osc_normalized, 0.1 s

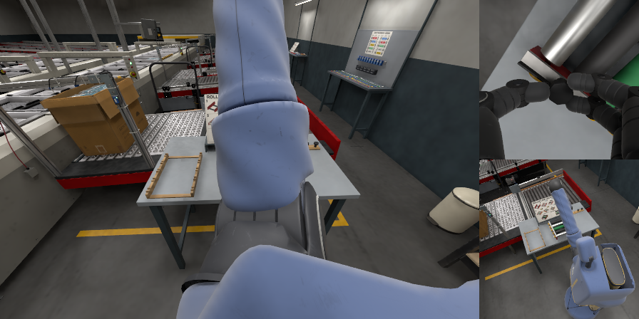R 117 -774 99, 0 1 -100, 82 -58 -1, 18, tips 0 -22 157, 15 18 159, -15 19 158. Base. Head -74 37. Camera 76 -92 654, 22 -77 -60, -96 -28 0

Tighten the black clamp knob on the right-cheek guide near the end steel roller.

[-0.004, 0.000, 0.000, 0.004, 0.000, -0.129, 0.96, 0.000, -0.050, 0.025, 0.000, 0.043, 0.019, 0.000, 0.037, 0.019, 0.000, 0.000, 0.000, 0.000, 0.000]
